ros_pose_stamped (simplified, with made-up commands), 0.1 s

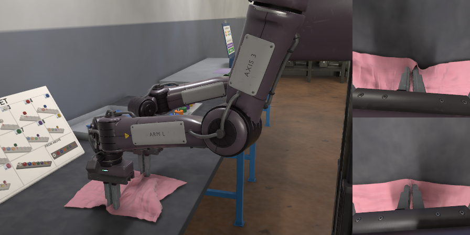R 492 -73 814, 1 0 -100, -100 1 -1, 5. L 492 128 813, 0 0 -100, 100 -1 0, 6. Base. Camera 51 834 1280, 33 -90 -28, -94 -33 -3
right_pose: {position: {x: 0.4918, y: -0.0729, z: 0.8138}, orientation: {x: -0.703, y: 0.711, z: -0.001, w: 0.002}}
right_gripper: {position: 0.0055}
left_pose: {position: {x: 0.4924, y: 0.1277, z: 0.8135}, orientation: {x: -0.709, y: -0.705, z: -0.001, w: 0.001}}
left_gripper: {position: 0.0058}
base: {forward: 0.0000, left: 0.0000, turn_left: 0.000}

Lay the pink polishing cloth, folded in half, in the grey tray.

right_pose: {position: {x: 0.4900, y: -0.0736, z: 0.8109}, orientation: {x: -0.703, y: 0.711, z: 0.000, w: 0.000}}
right_gripper: {position: 0.0065}
left_pose: {position: {x: 0.4925, y: 0.1277, z: 0.8107}, orientation: {x: -0.709, y: -0.705, z: -0.001, w: 0.001}}
left_gripper: {position: 0.0026}
base: {forward: 0.0000, left: -0.0001, turn_left: 0.000}
